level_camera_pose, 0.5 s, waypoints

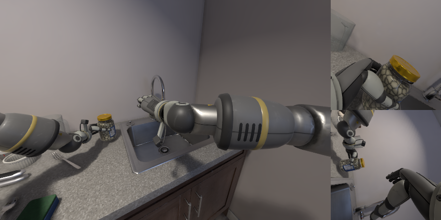R -64 158 402, -12 56 82, -77 -57 28, 81, tips 13 -10 103, 18 89 104, 3 90 105, -11 90 102, -24 88 86. L -338 300 548, 58 27 77, 80 -2 -60, 77, tips 9 8 103, 16 -84 106, 3 -81 105, -11 -80 102, -23 -80 90. Camera 393, 0 34 94, 100 0 0
R484540351488556582423443528081t500500500i500500500m500500500r500500500l500500500 L416575387558527577580498440077t500500500i500500500m500500500r500500500l500500500

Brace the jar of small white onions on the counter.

R484540350489558581424443531081 L426574367578525558560497420063t508462499i500518502m501513499r501505500
